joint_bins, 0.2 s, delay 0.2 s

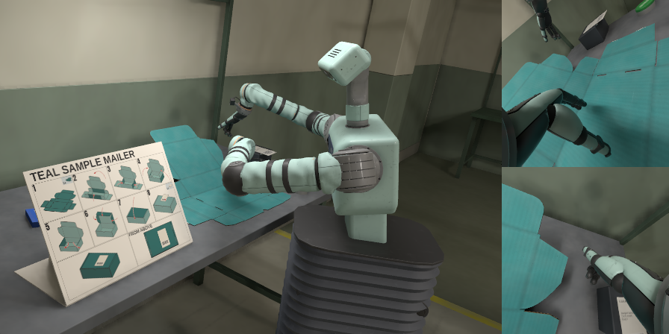R joints 19 80 10 96 105 -111 107, 481 -520 926, -1 39 -92, 51 -79 -34, 0, tips 54 80 67, 19 59 83, 4 60 88. L joints 86 7 -71 83 72 -68 50, 428 -225 826, -2 -1 -100, -44 90 0, 76, tips 15 2 106, 18 -84 106, 3 -89 106. Torso joints 179. Base. Camera 296 1341 1441, 4 -95 -32, -99 -9 14

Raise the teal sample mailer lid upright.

109 100 154 143 108 150 105 1 128 128 128 128 128 128 128 128 128 126 151 133 156 131 113 160 255 128 128 128 128 128 128 128 128 128 128 128 128 128
